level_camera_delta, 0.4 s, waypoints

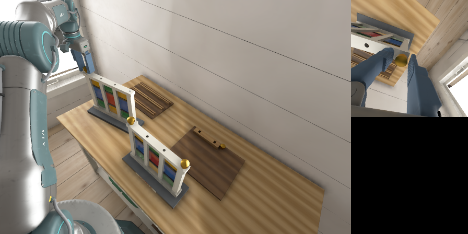R -396 483 723, 0 100 1, -91 0 42, 38. Base. Camera 1500, 8 73 68, 99 -11 0

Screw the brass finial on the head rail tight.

R502500484500387499500 B500500500
